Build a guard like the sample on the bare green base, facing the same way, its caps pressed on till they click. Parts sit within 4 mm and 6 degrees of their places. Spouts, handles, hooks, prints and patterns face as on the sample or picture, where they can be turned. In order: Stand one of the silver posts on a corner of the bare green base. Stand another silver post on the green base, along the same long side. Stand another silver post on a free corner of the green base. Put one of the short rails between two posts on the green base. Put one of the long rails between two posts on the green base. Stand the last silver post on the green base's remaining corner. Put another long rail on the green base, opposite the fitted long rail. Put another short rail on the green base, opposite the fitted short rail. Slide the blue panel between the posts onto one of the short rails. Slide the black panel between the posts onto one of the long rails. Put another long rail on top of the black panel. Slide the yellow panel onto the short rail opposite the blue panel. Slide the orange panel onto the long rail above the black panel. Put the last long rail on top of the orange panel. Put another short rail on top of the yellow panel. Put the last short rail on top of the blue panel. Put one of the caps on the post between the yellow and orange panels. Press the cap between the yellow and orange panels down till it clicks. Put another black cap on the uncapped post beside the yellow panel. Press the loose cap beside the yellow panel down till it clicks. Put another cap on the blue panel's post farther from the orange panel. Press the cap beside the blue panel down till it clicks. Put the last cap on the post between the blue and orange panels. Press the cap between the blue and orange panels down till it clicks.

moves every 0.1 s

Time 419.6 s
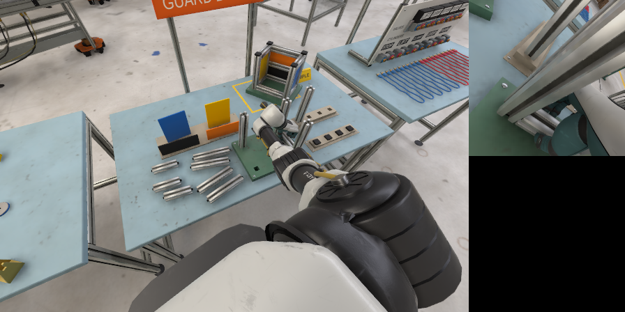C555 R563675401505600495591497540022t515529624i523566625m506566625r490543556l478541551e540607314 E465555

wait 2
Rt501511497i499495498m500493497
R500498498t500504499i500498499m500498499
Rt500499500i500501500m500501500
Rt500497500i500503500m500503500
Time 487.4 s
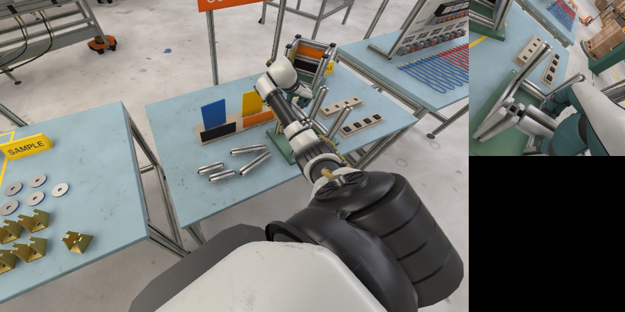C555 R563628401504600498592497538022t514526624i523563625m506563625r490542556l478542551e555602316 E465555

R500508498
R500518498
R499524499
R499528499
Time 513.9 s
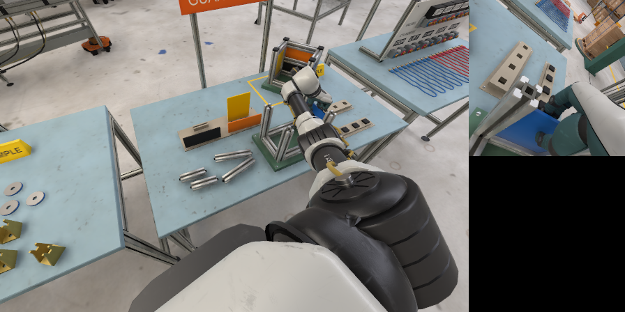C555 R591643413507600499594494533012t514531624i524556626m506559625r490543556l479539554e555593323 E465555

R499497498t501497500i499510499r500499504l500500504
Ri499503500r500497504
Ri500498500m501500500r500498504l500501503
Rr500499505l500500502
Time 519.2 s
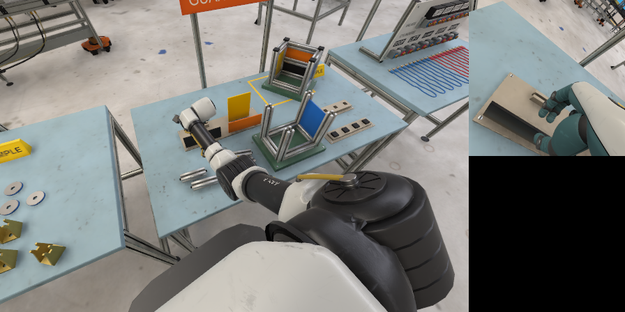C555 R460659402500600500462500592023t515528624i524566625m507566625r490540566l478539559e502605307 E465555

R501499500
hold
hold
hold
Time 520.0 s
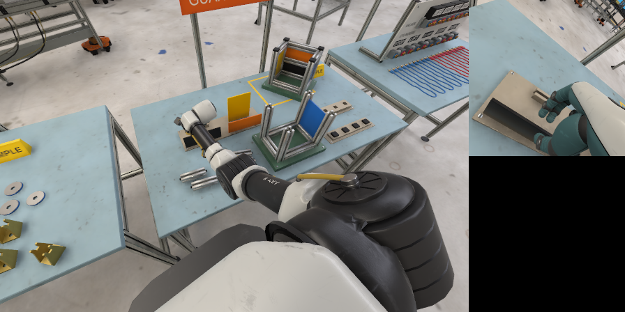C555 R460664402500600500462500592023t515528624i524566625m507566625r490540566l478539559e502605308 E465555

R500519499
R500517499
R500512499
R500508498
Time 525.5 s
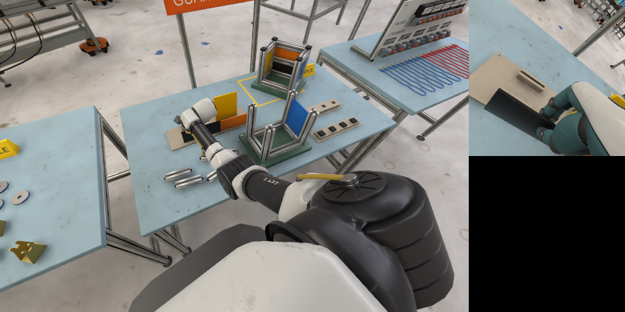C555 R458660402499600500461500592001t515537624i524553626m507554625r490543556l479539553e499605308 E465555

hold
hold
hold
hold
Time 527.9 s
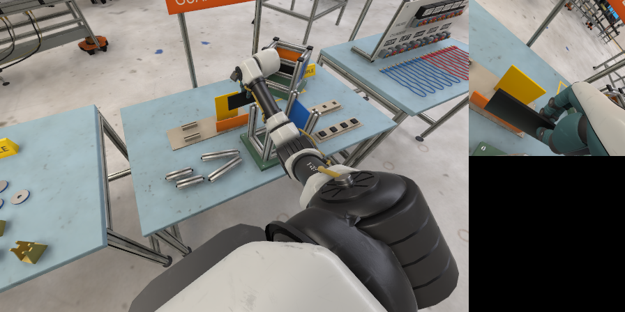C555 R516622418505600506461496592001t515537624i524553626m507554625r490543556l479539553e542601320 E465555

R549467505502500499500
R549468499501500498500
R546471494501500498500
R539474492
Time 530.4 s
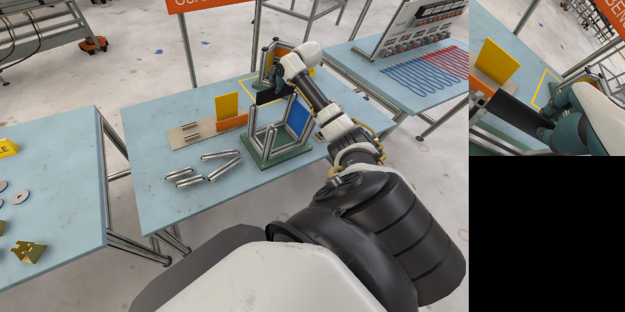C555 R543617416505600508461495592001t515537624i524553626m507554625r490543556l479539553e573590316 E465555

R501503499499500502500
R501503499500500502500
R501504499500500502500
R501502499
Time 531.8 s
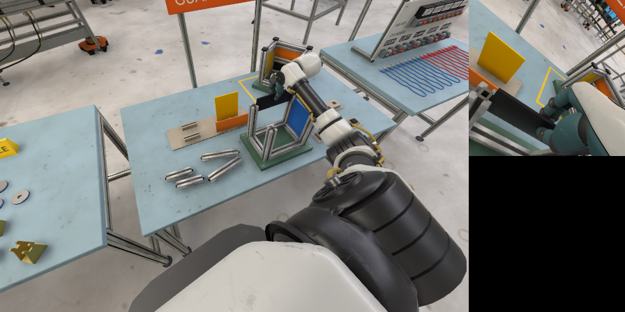C555 R544627417502600507461494592001t515537624i524553626m507554625r490543556l479539553e573592314 E465555

R499529499
R499528498
R500528498
R499529498500501500500
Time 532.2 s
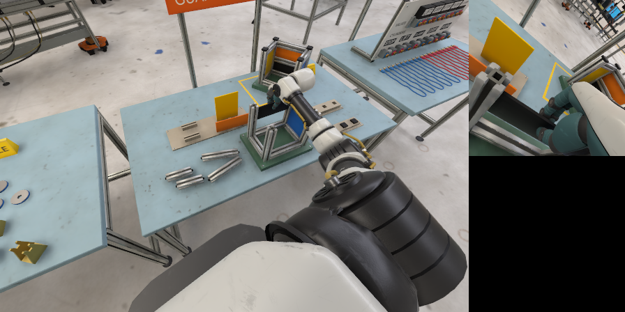C555 R544639417502600507461494592001t515537624i524553626m507554625r490543556l479539553e569597313 E465555

R499529499
R499528499500500500500
R500527499
R500524499
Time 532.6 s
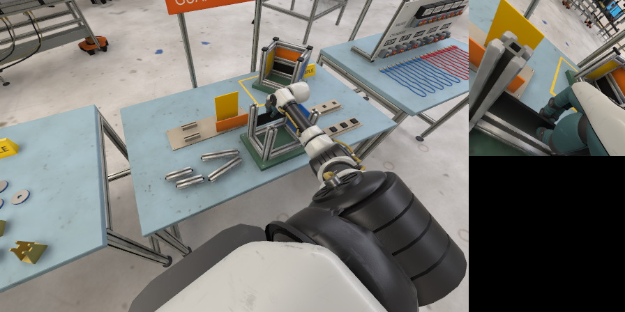C555 R543652417501600506461495592001t515537624i524553626m507554625r490543556l479539553e563601312 E465555

R500520498
R499514498
R499510498
R499507499
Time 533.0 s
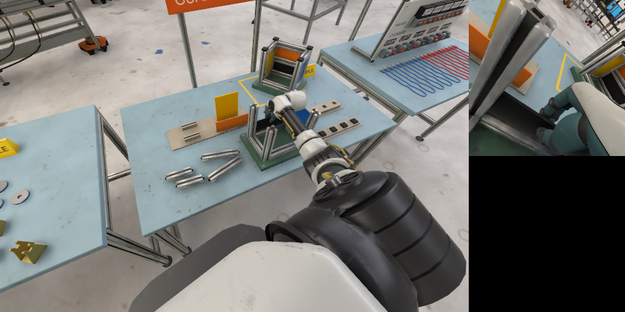C555 R543659417502600506461495592001t515537624i524553626m507554625r490543556l479539553e560603312 E465555

R500506499
R500503498
hold
hold
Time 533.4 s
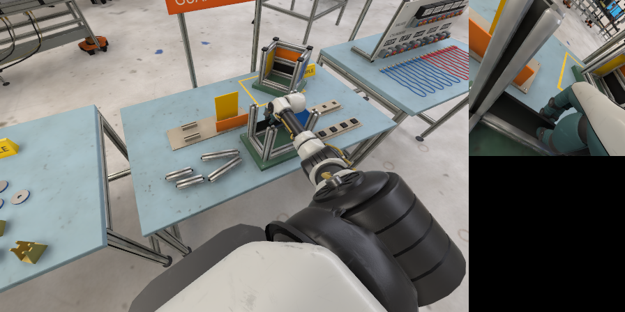C555 R544661417502600507461494592001t515537624i524553626m507554625r490543556l479539553e559603312 E465555

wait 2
Rt501509497i499495498m500496498l500499501
Rt500501500i500500501m500499500l500500501
R499498499t500498500i500502500m500502500l500501500
Rt500496500i500505500m500504500l500501500
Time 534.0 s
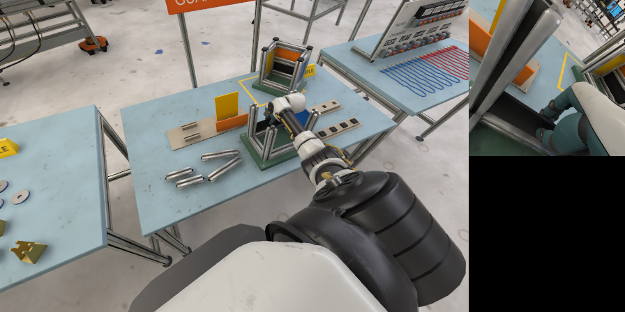C555 R544661417502600507461495592004t515535624i525554627m507556625r490543556l478539553e559603313 E465555

Rt500491500i500512499m500510500r500499502l500500501
Rt500491500i500514499r500497503l500500503
Rt500496500i499508499r500498506
Ri499501499r500499504l501500503
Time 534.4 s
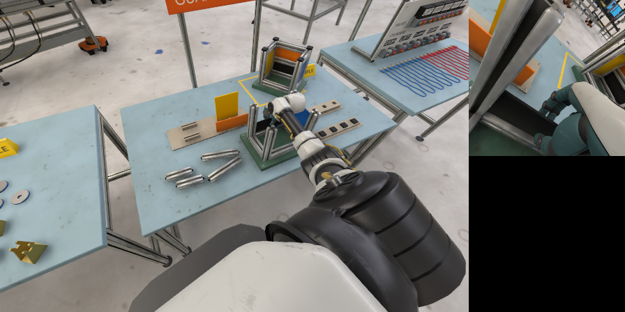C555 R543662417502600506461495592023t515527624i524567626m507565625r490540559l478539556e559603312 E465555

Rr500500503l500500503
Rr500500502l500500502
Rr500500502l500500502
Rr500500502l501500501
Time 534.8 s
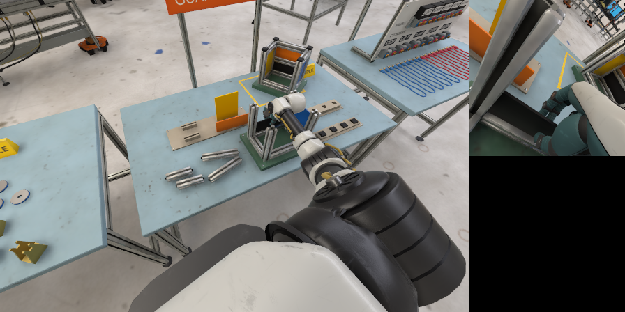C555 R543661417502600506461495592022t515528624i524566625m507565625r490540564l478539559e559603312 E465555

Rr500500502l501500501
Rr500500502
hold
hold
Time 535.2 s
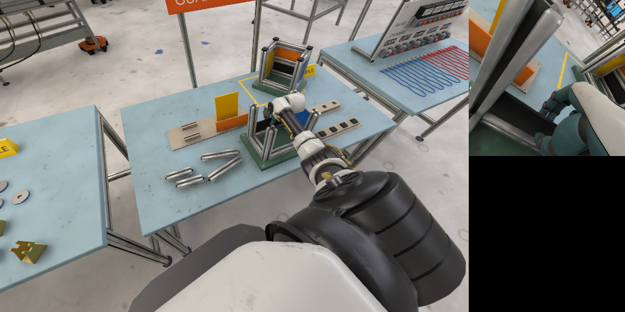C555 R543661417502600506461495592022t515528624i524566625m507565625r490540566l479539560e559603312 E465555

hold
hold
hold
R500493498t500496500i500503500m499504500
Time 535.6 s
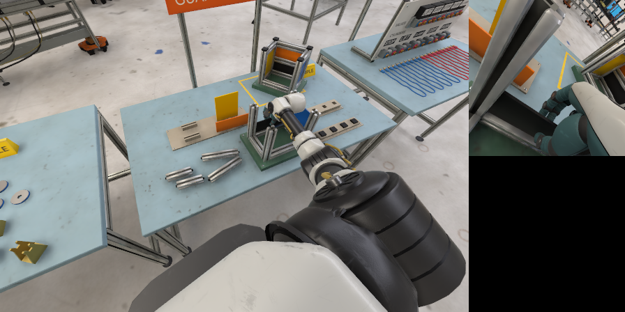C555 R543661417502600506461495592022t515528624i524566625m507565625r490540566l479539560e559603312 E465555

R500487498t500489500i500510500m499511500
R500478498i500510500
R499473499
R496468501
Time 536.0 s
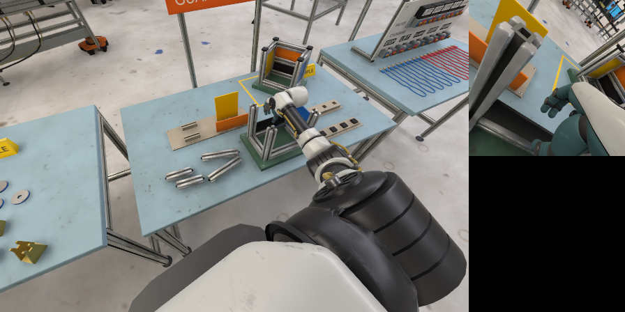C555 R543653417502600507461494592043t515518624i524576625m506576626r490540566l479539560e562602312 E465555

R490470503
R479478509500501500500
R468488515499502500500
R456498519499502500500
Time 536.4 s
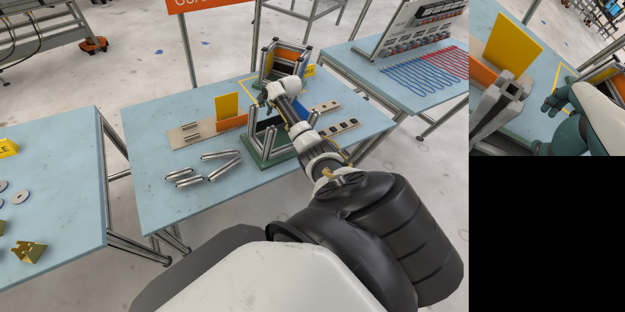C555 R534646422501600506463495593043t515518624i524576625m506576626r490540566l479539560e556601316 E465555

R449501521499502500500
R445504516499503500500
R445504507500503500500
R447506490500504500500
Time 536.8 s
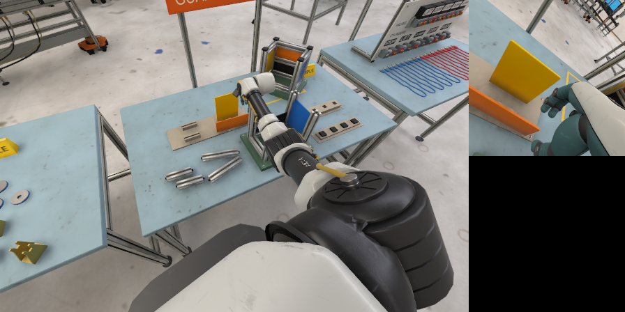C555 R513648427501600504466496594043t515518624i524576625m506576626r490540566l479539560e534598323 E465555

R454506474499504500500
R462507460499504501500
R469506453499504501500
R472507448499504501500
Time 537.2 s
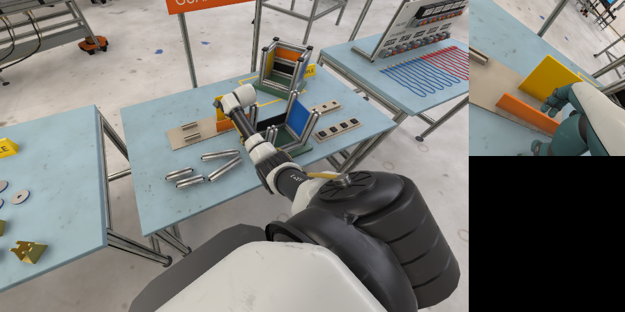C555 R499651414501600503471497596043t515518624i524576625m506576626r490540566l479539560e528609313 E465555

R473507448499504500500
R474507448499503500500
R474509449498503500500
R477516453498503501500
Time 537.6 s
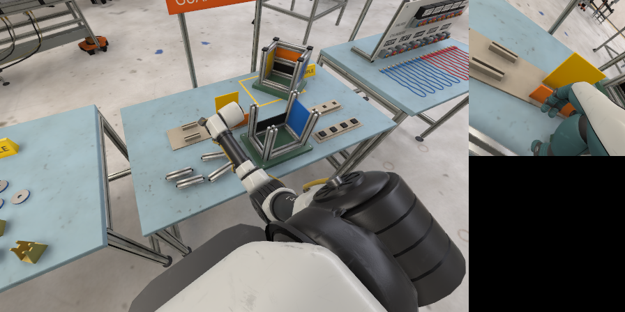C555 R487656391500600501477499597043t515518624i524576625m506576626r490540566l479539560e525619296 E465555

R480524460499503501500
R486531471
R492532484
R497526493
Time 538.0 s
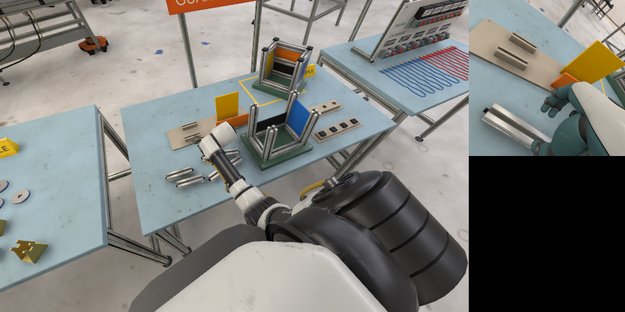C555 R482668382500600501479499598043t515518624i524576625m506576626r490540566l479539560e521623285 E465555

R499518497
R499507499
hold
hold
hold
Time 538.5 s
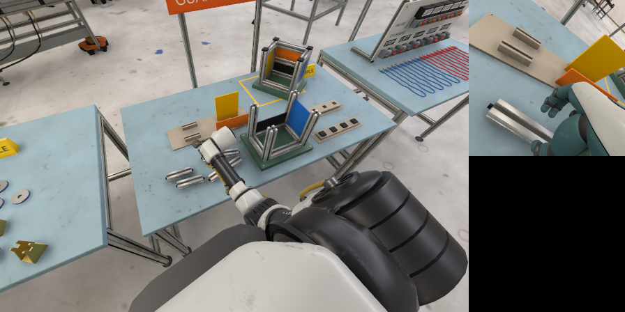C555 R482672381500600501479499598043t515518624i524576625m506576626r490540566l479539560e521624284 E465555

R500503498499501500500
R501509498499502500500
R501516498
R500519499
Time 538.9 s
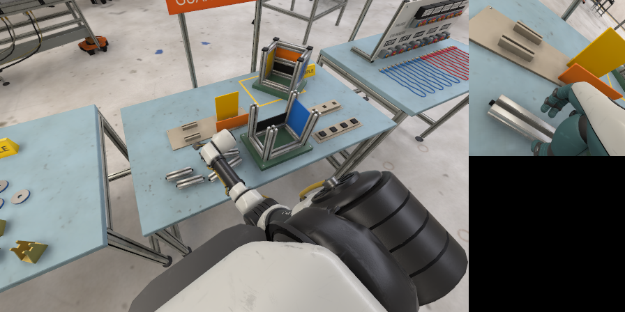C555 R482677381500600500481500598043t515518624i524576625m506576626r490540566l479539560e520624284 E465555

R500518499
R499513499
hold
R499501499
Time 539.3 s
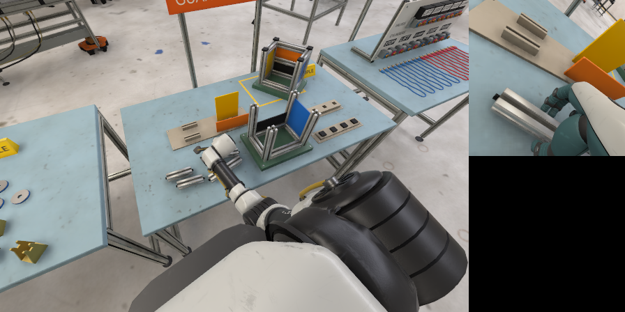C555 R482681381500600500481500598043t515518624i524576625m506576626r490540566l479539560e520623285 E465555

R500498499
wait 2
Rt500505500i500495500m500495500
hold
Rt500505500m500495500
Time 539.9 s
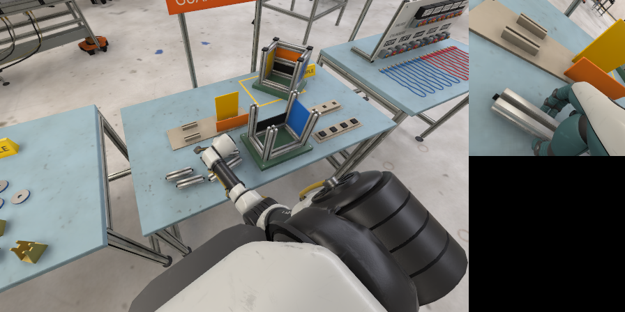C555 R482681381500600500481500598036t515521624i524572625m506572626r490540566l479539560e520623285 E465555

Rt500504500i500496500m500495500
Rt500504500i500496500m500495500
Rt500504500i500496500m500495500
Rt500504500i500496500m500495500
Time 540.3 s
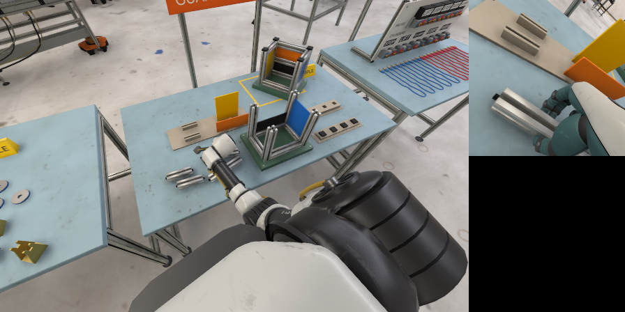C555 R482681381500600500481500598027t515525624i524568625m506567626r490540566l479539560e520623285 E465555

Rt500499500i500496500m500497500
Rt500501500i500501500m500499499
Rt500508498i499498499m500496498r500500499l500500499
Rt501517496i499495498m500494497r500500497l500500497
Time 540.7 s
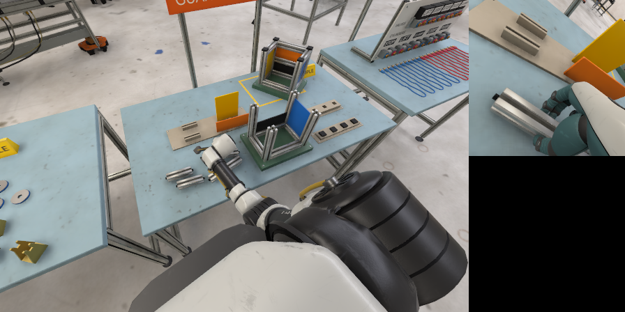C555 R482682381500600500481500598025t515525624i524566625m506565625r490540566l479539559e520623285 E465555

Rt502520495i499491498m500491497
Rr500500497l501500497
Rt501517495m500490497r500500497l501501498
Rl501501498
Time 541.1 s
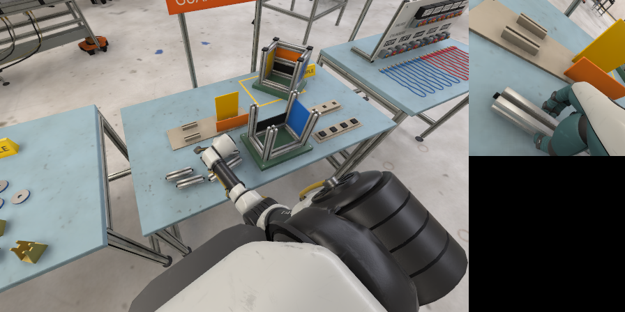C555 R482682381500600500481500598022t516528624i524566625m507565626r490540561l479540555e520623285 E465555

Rr500500497l500500498
hold
Rr500501497l500500498
R500496499
R500491499
R499483499m499490496r499501499l500501498
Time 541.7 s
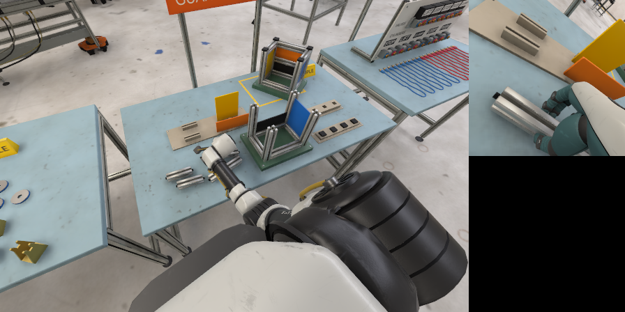C555 R482681381500600500481500598022t516528624i524566625m507565626r491541557l479540553e520623284 E465555

R499475499
R500466499
R502458500r500501499l500501499
R507451501
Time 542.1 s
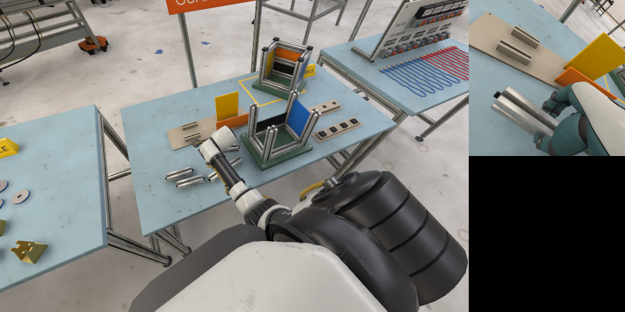C555 R482669381500600500481500598022t516528624i524566625m506565626r490542557l478541551e521624284 E465555

R513448501500499499500
R521447503501498499500
R528449504501497500500
R536456505500497500500
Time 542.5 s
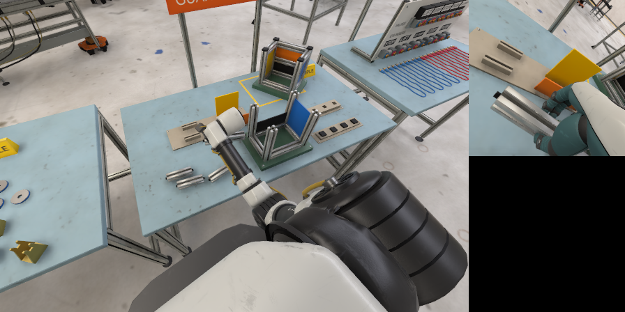C555 R490649382500600501479499598022t516528624i524566625m506565626r490542556l478542550e528623288 E465555

R543461506500496499500
R547466508501496499500
R548470509501496500500
R547471512501496500500
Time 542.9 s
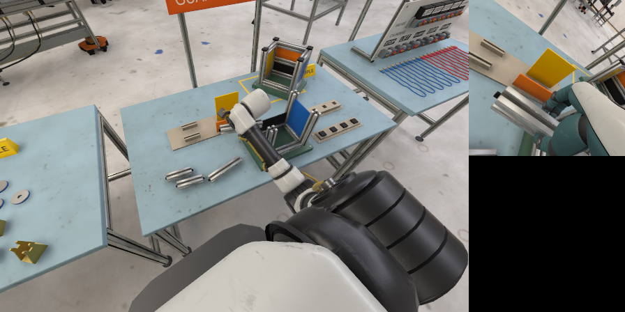C555 R509636385501600502473498596022t516528624i524566625m506565626r490542556l478542550e552617296 E465555

R545471517501495500500
R543470523501495499500
R540470528500495499500
R535471533501496500500
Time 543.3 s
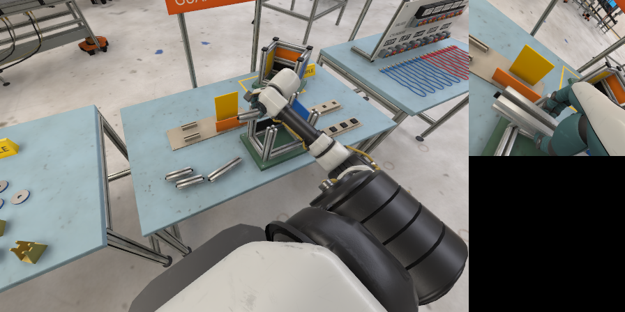C555 R526625394501600503466498594022t516528624i524566625m506565626r490542556l478542550e577598305 E465555

R532471537501496500500
R528473538501496500500
R525475536501496499500
R520481530501497499500
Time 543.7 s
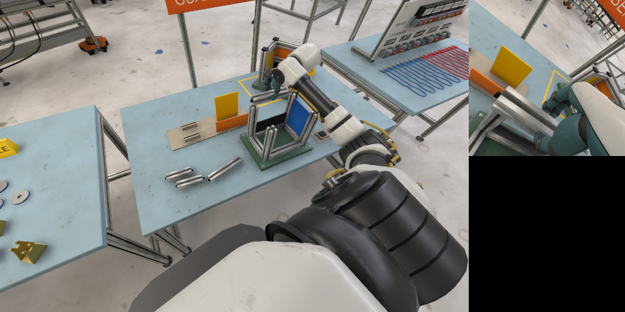C555 R538615409501600503461497592022t516528624i524566625m506565626r490542556l478542550e578588314 E465555

R515488523501498499500
R510500514501498500500
R505513505
R502518500
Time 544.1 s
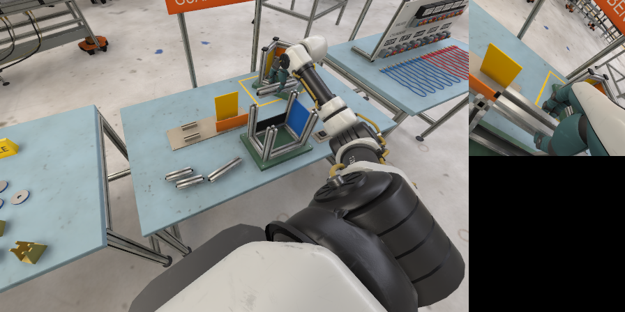C555 R543615417501600504458497591022t516528624i524566625m506565626r490542556l478542550e574587317 E465555

R500516498
R500509499
R499502498
hold
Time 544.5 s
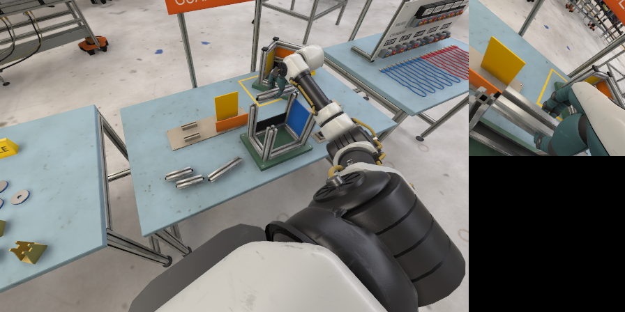C555 R543621417501600504458497591022t516528624i524566625m506565626r490542556l478542550e573590317 E465555

hold
hold
hold
R500499498501499500500
R500502498
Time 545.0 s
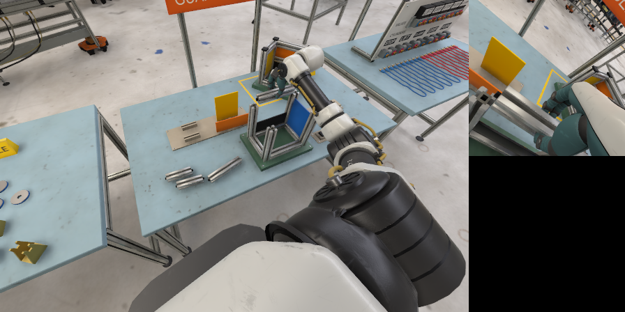C555 R543621417501600505458496591022t516528624i524566625m506565626r490542556l478542550e573590316 E465555

R500505498500499500500
R500507498500499500500
R500507498
R500508497
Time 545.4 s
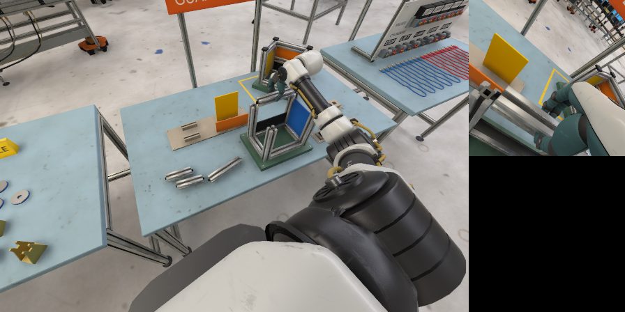C555 R544625416501600505457496590022t516528624i524566625m506565626r490542556l478542550e573591316 E465555

R499507498
R499505498
R499501499t500516495i499491497r500501500
hold
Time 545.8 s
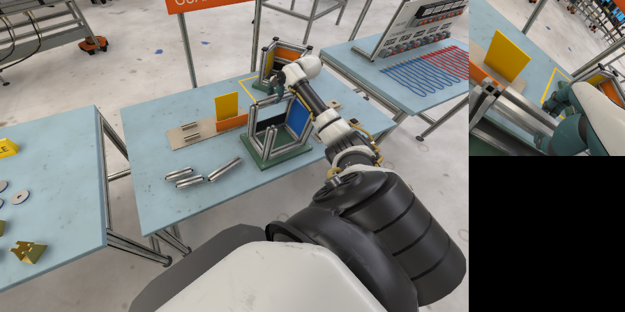C555 R543628416501600505457496590022t515528624i524566625m506565626r490542556l478542550e572592315 E465555

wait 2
R500497498
hold
R500501498
R499506498
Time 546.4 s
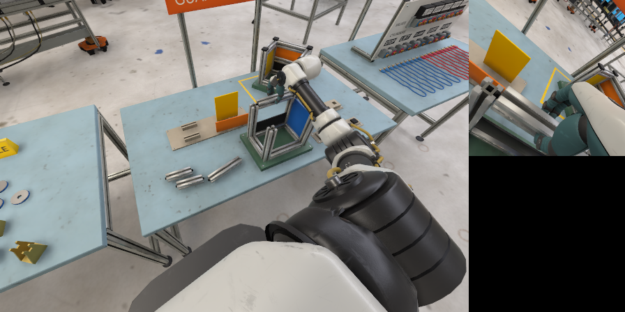C555 R544628416501600505457496590022t515528624i524565625m506565626r490543556l478542550e572592315 E465555

R499515498
R499521498500500499500
R499525498
R499525499
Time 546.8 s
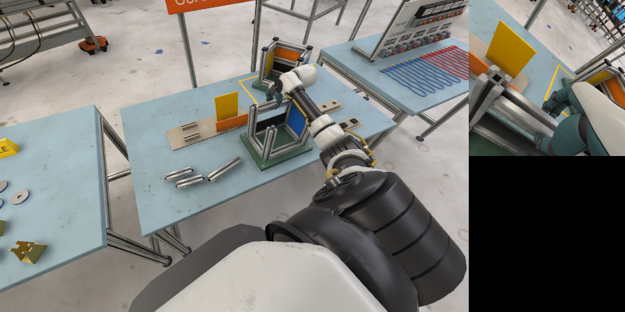C555 R543637416501600505457496590022t515528624i524565625m506565626r490543556l478542550e569596314 E465555

R500525498
R499524498
R500519498
R499514498
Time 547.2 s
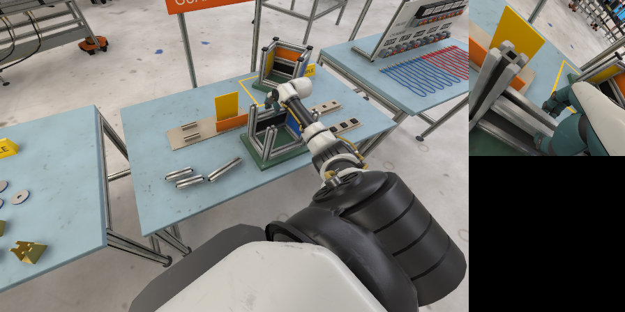C555 R543648416501600505457496590022t515528624i524565625m506565626r490543556l478542550e565599313 E465555

R500509499501501499500
R499507499
R499506498
R500504498
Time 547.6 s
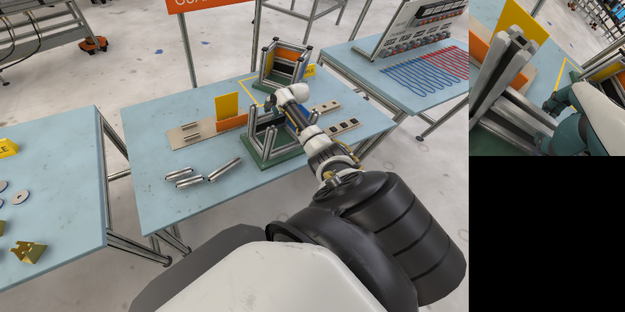C555 R543652416502600505458496591022t515528624i524565625m506565626r490543556l478542550e563601313 E465555

R500502498
hold
hold
hold
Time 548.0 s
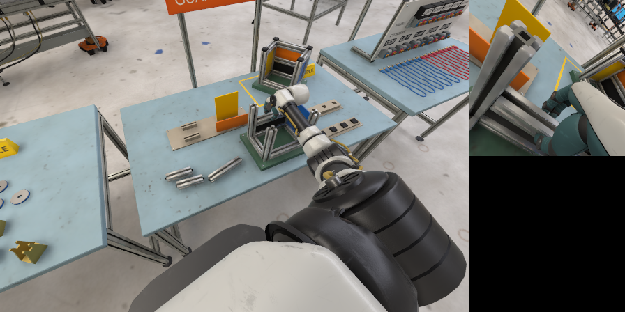C555 R543653417502600505458496591022t515527624i524565625m506565625r490543556l478542550e563601313 E465555

Rt501508498i500496499m500495498
Rt500499500i500500501m500499500
Rt500498500i500502500m500502500
Rt500496500i500504500m500504500
Rt500491500i500510500m500512500r500499502l500499501
R500498499m500512499r500500504l501498505
